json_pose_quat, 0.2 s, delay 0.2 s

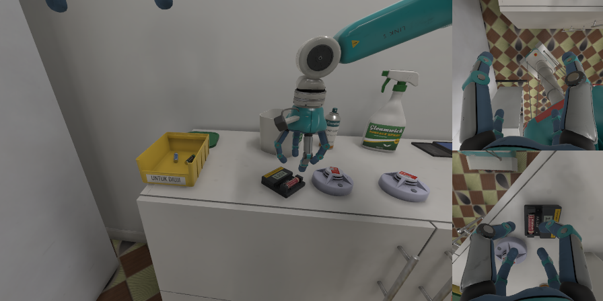R 362 -433 94, -1 -2 -100, 73 -69 1, 53, tips 0 -34 123, 32 0 123, 0 32 123, -32 0 123. L 349 -67 359, 0 0 -100, 0 -100 0, 126, tips 0 73 123, 73 0 123, 0 -73 123, -73 0 123. Camera 149 -56 312, 71 -55 -44, -61 -79 0
{"right": {"position": [0.362, -0.433, 0.094], "rotation": [0.007, 0.919, 0.395, -0.006], "gripper": 0.053, "thumb": [0.000, -0.034, 0.123], "index": [0.032, 0.000, 0.123], "middle": [0.000, 0.032, 0.123], "ring": [-0.032, 0.000, 0.123]}, "left": {"position": [0.349, -0.067, 0.359], "rotation": [0.000, 1.000, 0.001, -0.001], "gripper": 0.126, "thumb": [0.000, 0.073, 0.123], "index": [0.073, 0.000, 0.123], "middle": [0.000, -0.073, 0.123], "ring": [-0.073, 0.000, 0.123]}}

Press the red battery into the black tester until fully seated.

{"right": {"position": [0.335, -0.421, 0.135], "rotation": [0.005, 0.919, 0.393, -0.002], "gripper": 0.070, "thumb": [0.000, -0.042, 0.123], "index": [0.041, 0.000, 0.123], "middle": [0.000, 0.042, 0.123], "ring": [-0.042, 0.000, 0.123]}, "left": {"position": [0.348, -0.067, 0.359], "rotation": [0.000, 1.000, 0.001, 0.000]}}
